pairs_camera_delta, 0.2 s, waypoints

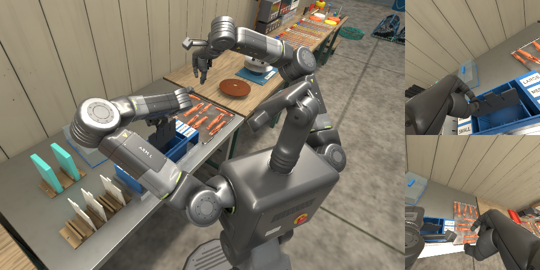R -12 -210 877, -7 73 68, -41 -64 65, 19, tips 15 23 124, 15 71 125, 7 44 75, -10 40 66, -21 39 59. L -180 -36 974, -11 67 74, 88 42 -24, 0, tips 15 -39 124, 17 -52 125, 7 -45 62, -10 -43 56, -22 -42 51. Base. Camera 1753, 7 -73 -68

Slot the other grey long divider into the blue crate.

R: position x=+0 y=+0 z=+0 rotation rx=+0.0 ry=+0.0 rz=+0.0 thumb thumb_x=+0 thumb_y=+0 thumb_z=+0 index index_x=+0 index_y=+0 index_z=+0 middle middle_x=+0 middle_y=+0 middle_z=+0 ring ring_x=+0 ring_y=+0 ring_z=+0 little little_x=+0 little_y=+0 little_z=+0 | L: position x=+0 y=+2 z=+1 thumb thumb_x=+3 thumb_y=-13 thumb_z=-4 index index_x=+2 index_y=+13 index_z=-5 middle middle_x=+0 middle_y=+0 middle_z=+0 ring ring_x=+0 ring_y=+0 ring_z=+0 little little_x=+1 little_y=+0 little_z=+1 | base forward=+0 left=+0 turn_left=+0.0
